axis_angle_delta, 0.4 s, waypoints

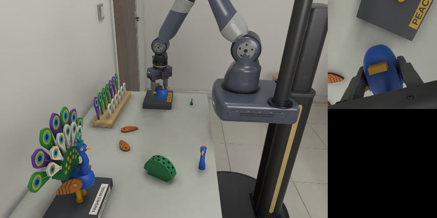R 420 -81 890, 4 -4 -100, -77 -64 -1, 55. Base. Camera 297 1065 1392, 8 -88 -46, -100 -9 0

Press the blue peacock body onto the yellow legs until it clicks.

position: 1.1 -7.2 1.7; rotation: -0.02 -0.05 1.00 28.2; gripper: 4.5
base: 0.0 0.0 0.0
